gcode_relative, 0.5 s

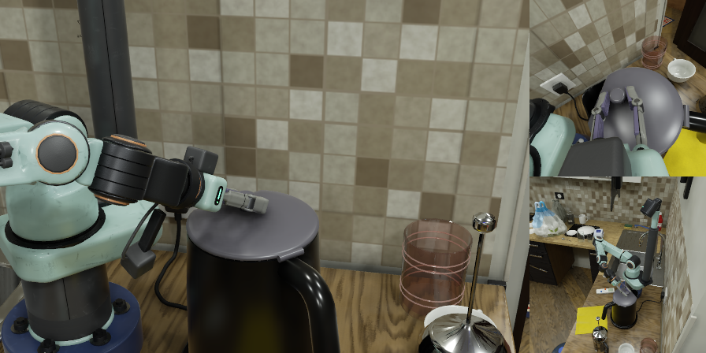R 158 157 238, -33 78 -53, 92 39 1, 27. Camera 722 -188 604, -74 49 -46, 56 83 -1

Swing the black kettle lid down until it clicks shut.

G91 G1 X1.1 Y-2.8 Z2.6 A0.0 B0.0 C0.0 S46.1
